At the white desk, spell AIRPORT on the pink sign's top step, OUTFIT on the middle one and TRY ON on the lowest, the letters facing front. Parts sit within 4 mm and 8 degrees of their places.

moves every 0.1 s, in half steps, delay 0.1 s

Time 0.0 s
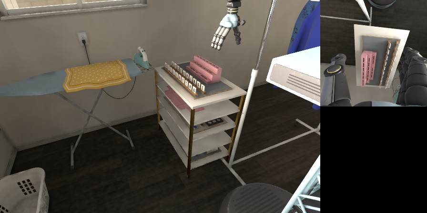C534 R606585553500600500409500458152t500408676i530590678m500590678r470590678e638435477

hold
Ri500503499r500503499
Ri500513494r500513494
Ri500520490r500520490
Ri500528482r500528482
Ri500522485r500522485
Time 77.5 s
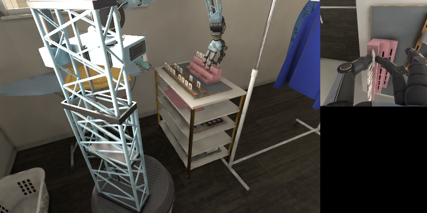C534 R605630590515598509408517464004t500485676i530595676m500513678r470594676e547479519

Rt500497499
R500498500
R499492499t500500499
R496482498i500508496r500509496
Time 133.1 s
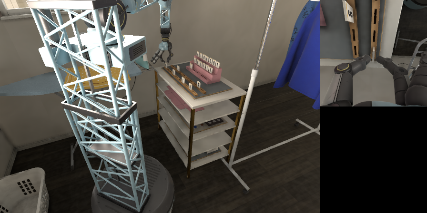C534 R508649660500600500407500462015t500480676i530625657m500518678r470625657e504506571

hold
R501498501
hold
hold
hold
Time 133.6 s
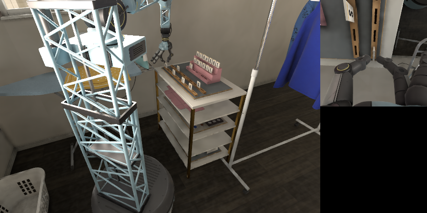C534 R509649660500600500407500462015t500480676i530625657m500518678r470625657e504506571

R499512499
R499524499t500501500m500497499
R499530499t500505500m500494499
R500526500m500494500
R500518500t500505500
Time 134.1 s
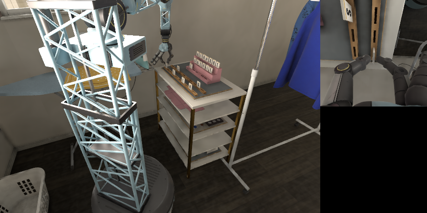C534 R508653660500600500407500462012t500481676i530625657m500516678r470625657e504509572

R500510500t500505500m500496500
Rt500505500m500495500
Rt500501500m500498499
Rt500502498i500497503m500493497r500497502
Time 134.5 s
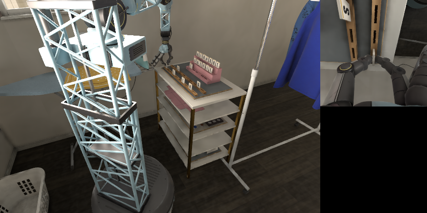C534 R508655660500600500407500462003t500485676i530625657m500512678r470625657e504511572

Rt500505497i500493506m500489495r500493506
Rt500507497i500493506m500488495r500493506
Ri500492506r500492506
Ri500492506r500492506
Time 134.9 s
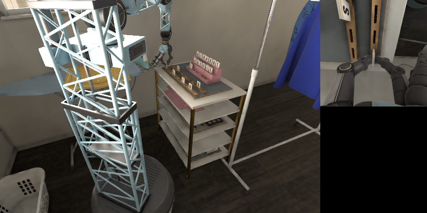C534 R508655660500600500407500462001t500486675i530620661m500510678r470619661e504511572

R501490499i500492506r500492506
R501480499i500492505r500492505
R500462500i500492505r500492505
R501452499i500492505r500492505
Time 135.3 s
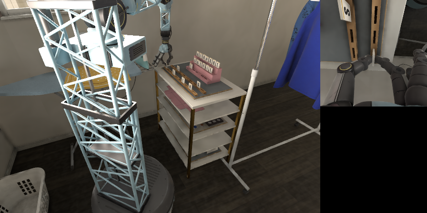C534 R509654660500600500407500462001t500486675i530611668m500510678r470610668e504509572

R515446486501500499500i500492505r500492505
R532446470503500497500i500492504r500493504
R552452451506500495500
R568460438507500493500
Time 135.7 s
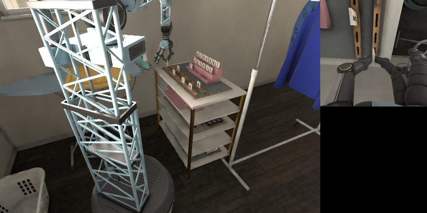C534 R511644657501600501407501462001t500486675i530601674m500510678r470601674e506499569

R578474432510498490500i500496502r500498500
R583482430512498489500
R584490432512498486500r500498501
R587496438512500486500r500497501
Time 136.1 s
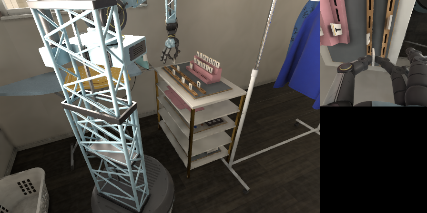C534 R526638645507599509408510462001t500486675i530596676m500510678r470597675e513485560

R591504442512500486500
R594512448513498488500
R596522459513498488500
R594532469512498489500
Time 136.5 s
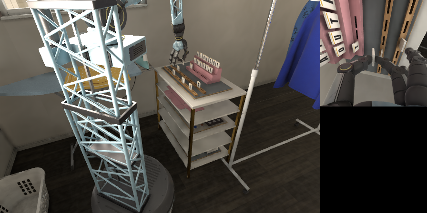C534 R545638633516597517410522463001t500486675i530595677m500510678r470594676e516478555

R584542487507500490500
R571542502
R549534511503500497500
R531522512
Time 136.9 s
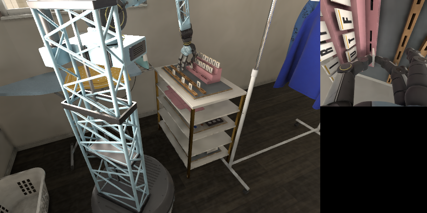C534 R562646630521595523411529463001t500486675i530595677m500510678r470594676e521485554

R513512507
hold
hold
hold
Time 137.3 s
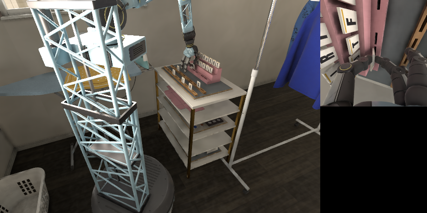C534 R566649632522595524412529464001t500486675i530595677m500510678r470594676e524490553

R494504497500500497500
R490508495502500496500
R489508494
R495506494
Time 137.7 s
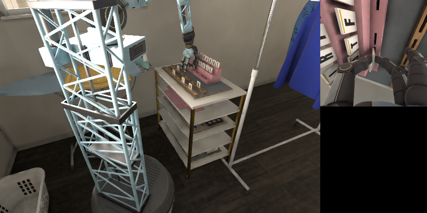C534 R565650631523594524412531464001t500486675i530595677m500510678r470594676e521489555

R500506492497502503500
R504506493494502505500
R510506505483504508500
R509508516474506508500t500505498m500492497
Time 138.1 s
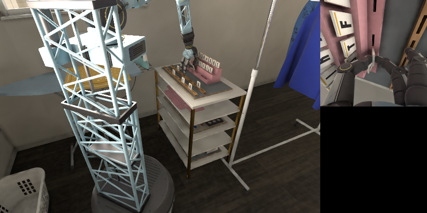C534 R565651630522595523411529464001t500486675i530595677m500510678r470594676e522490555

R504504516480504505500t500502499m500497499
R494502505491502503500t500499500m500501500
hold
Rt500499500m500501500
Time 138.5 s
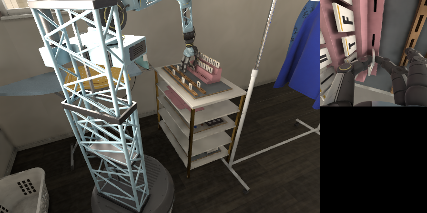C534 R566652632519598510410522463002t500486675i530595677m500511678r470594676e526497553

R500502500t500499500m500501500
Rt500498500m500502500
hold
Rt500499499
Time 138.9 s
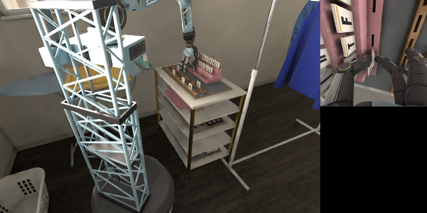C534 R565652632519598510410522463006t500483676i530595677m500512678r470594676e526497553

hold
R500498500
R499492499t500501500
R496482498
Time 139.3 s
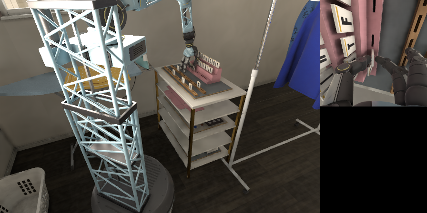C534 R565652632519598510410522463008t500482675i530595677m500513678r470594676e526497553

R492470497
R489460491t500499500m500502500
R478460468499500501500t500497500i500512493m500505500r500513494
R469466441497500506500i500517491r500520489
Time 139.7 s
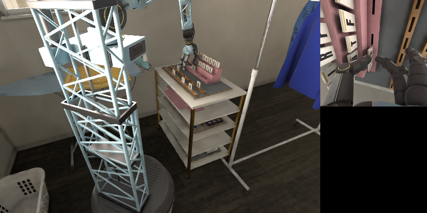C534 R564646630519598511410522463009t500482675i530595677m500514678r470594676e525492552

R457478417495500510500i500520487r500520489
R453486401493500513500i500516489r500516489
R451496392491500517500i500514490r500512491
R450500391490500518500r500506495
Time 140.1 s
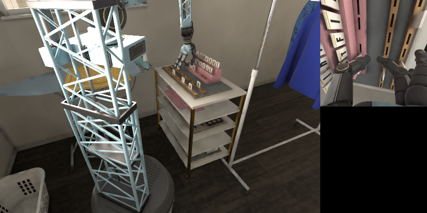C534 R557642616515599508409517463015t500480675i530614665m500518678r470617664e526479546

R451508390490500518500i500506495
R452514394491500517500r500504496
R453522401493500513500
R460528411r500503497
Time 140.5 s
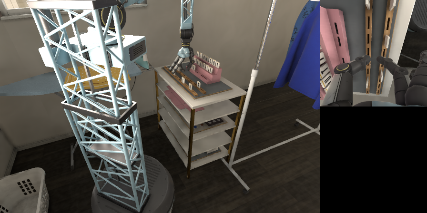C534 R547643594504600502407504462015t500480675i530624658m500518678r470622659e532473537

R472530438498500504500r500505496
R484526468
R496516487r500503497
hold
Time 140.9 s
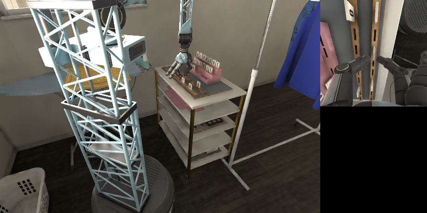C534 R541649581500600501407501462015t500480675i530624657m500518678r470625657e533473535

hold
hold
hold
R500512500
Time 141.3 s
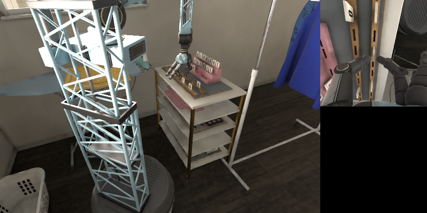C534 R541649580500600500407500462015t500480675i530624657m500518678r470625657e533474536

R499524501t500501501m500498500
R499530501t500504501m500495500
R500526500t500504500m500495500
R500516497t500505500m500495500
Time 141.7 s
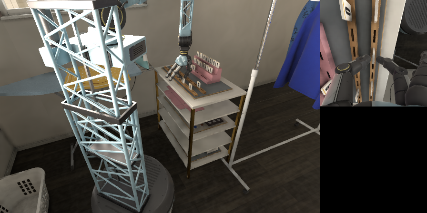C534 R541654581500600500407500462011t500481676i530624657m500516678r470625657e533477537

R500510497t500506500m500495500
Rm500495500
R500502500t500505500m500498500
Rt500502499i500499501m500495498r500499501
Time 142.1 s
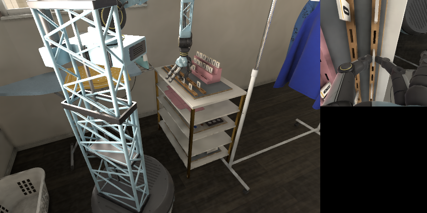C534 R541655580500600500407500462003t500486676i530624657m500512679r470625657e533479538

Rt500504497i500495505m500491495r500494505
Rt500506496i500493506m500487493r500493506
Ri500493506m500488495r500493506
R500498500t500508497i500492506r500492506
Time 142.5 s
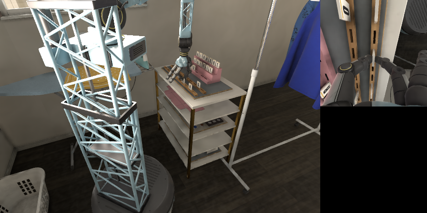C534 R541656580500600500407500462001t500486675i530619662m500511677r470620661e533479538

R500490500i500492506r500492506
R500480500i500492506r500492506
R500464500i500492505r500492505
R503454503t500507497i500492505m500488495r500492505
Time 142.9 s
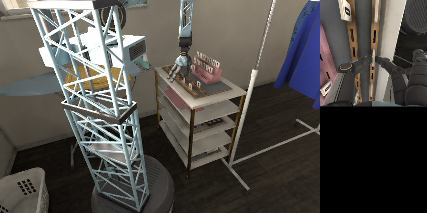C534 R541654580500600500407500462001t500486675i530612667m500511678r470612667e533477538

R516452523r500492505
R531462542503500497500i500493504r500492504
R550474565509500492500
R558484580515500486500
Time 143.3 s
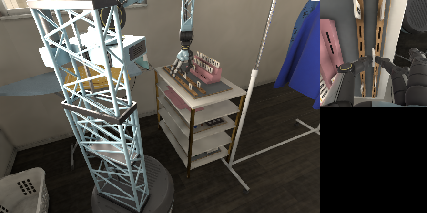C534 R545645586502600502407502462001t500487675i530602673m500511678r470601674e534472534

R562490587518498481500i500497501r500496502
R564496588519498479500
R567502588520498481500i500498501r500496502
R565510587520498481500i500496501
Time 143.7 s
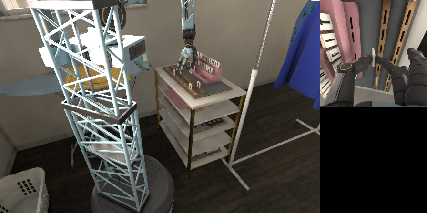C534 R557643604513598513409517463001t500487675i530598675m500511678r470596676e529474540

R561518580516498485500
R552524569510498488500
R537526545506500492500
R520524525504500496500
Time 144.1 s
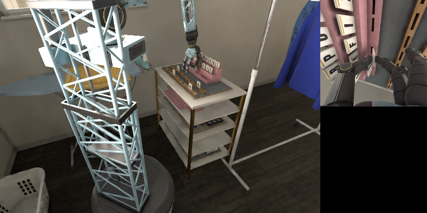C534 R568646618521595522411527463001t500487675i530594676m500511678r470595676e527482547

R505514509
R501506501
hold
hold
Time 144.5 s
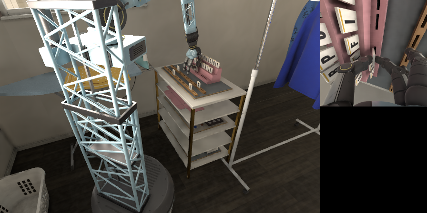C534 R570649621522595524412530464001t500487675i530594676m500511678r470595677e527486549

hold
hold
R499500499
hold
hold
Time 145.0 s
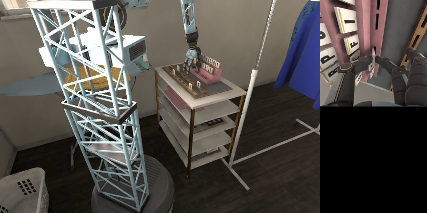C534 R570649621522595524412530464001t500487675i530594676m500511678r470595677e526486549

hold
R497504497
R496508496499498501500
R495510494
R496508493500500503500
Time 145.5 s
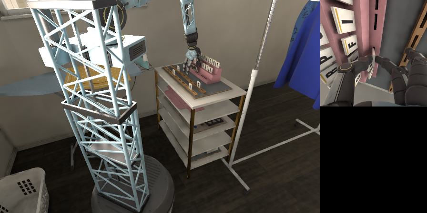C534 R570650621522595524412529463001t500487675i530594676m500511678r470595677e527486549

R499506490498500504500
R506504492496502507500
R510504505486504505500
R507506516477506502500t500505498m500491496e504538513
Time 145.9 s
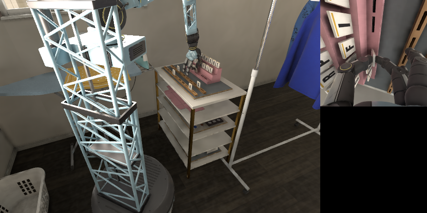C534 R570651619519596521410525463001t500487675i530594676m500511678r470595677e530488546

R497506517482504501500t500502500m500497499e489526521
R493504507t500499500m500501500
R499502496
R499500496t500499500m500501500
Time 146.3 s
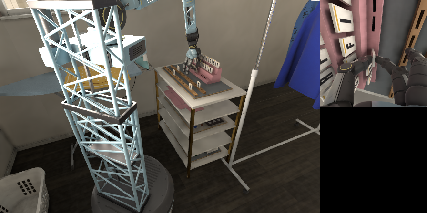C534 R570652621519598511409521463003t500485676i530594676m500512678r470595677e530493548

Rm500501500
Rt500498500i500502499m500502500r500502499
R500500500t500499499m500502500
Rt500499499
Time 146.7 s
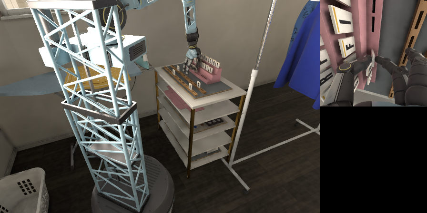C534 R570652620519598511410521463006t500484676i530595676m500513678r470595676e530492548

hold
R500496500
R499488499
R494476497
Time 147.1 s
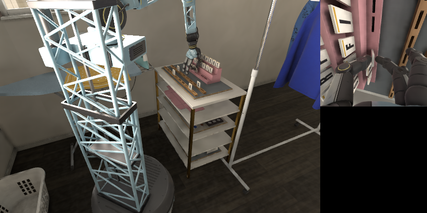C534 R570652621519598511410521463008t500482675i530596675m500514678r470596676e530492548

R490464495t500501500
R489462474499500501500t500497500i500507497m500504500r500507497
R492470439497500503500i500514492r500516491
R496480405496500507500i500521487r500517490
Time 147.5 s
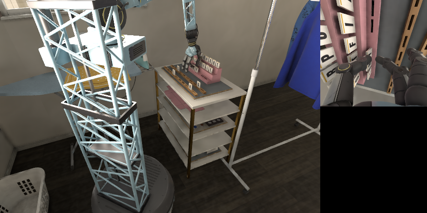C534 R568646619519598511410521463009t500483675i530597675m500515678r470598675e529486547

R496488385493500513500i500519488r500516489
R498494378491502517500i500514491r500514489
R499498377491502517500i500508494r500511492
R499502377491500517500i500504496r500507494
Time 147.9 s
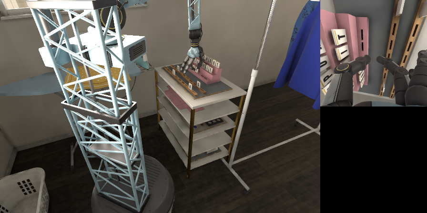C534 R568643595511599506408512463015t500480675i530622660m500518678r470619661e536477535

R498504378491500517500
R499512383491500514500t500500501i500504496
R499520391495500510500i500503497r500501499
R498526414497500506500i500503497
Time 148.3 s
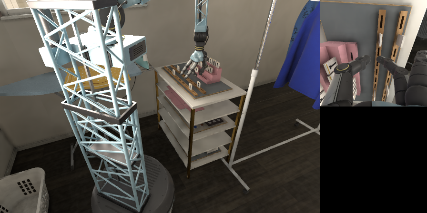C534 R568645571502600501407502462015t500480676i530620661m500518678r470624657e545475519

R499526446
R499520476i500503497
Ri500506494
R500502497
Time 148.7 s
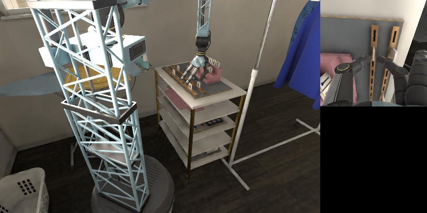C534 R568649561500600500407500462015t500480676i530618663m500518678r470624657e549476513

hold
R500500500
hold
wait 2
R499498501
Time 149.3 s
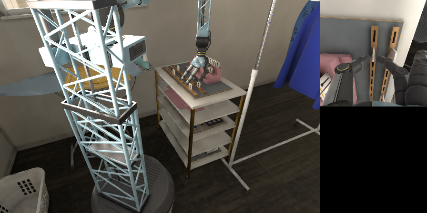C534 R568649560500600500407500462015t500480676i530619662m500518678r470624657e549476513

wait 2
R500500500
hold
R500502500
R500512500
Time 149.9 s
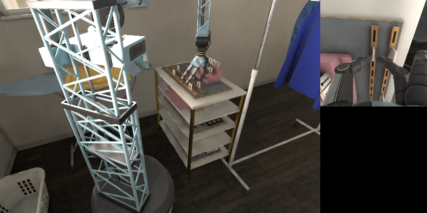C534 R567649561500600500407500462015t500480676i530619662m500518678r470624657e549476513

R501522499t500503500m500498500
R501528499t500506500m500495500
R500526500
R497518500t500506500m500495500
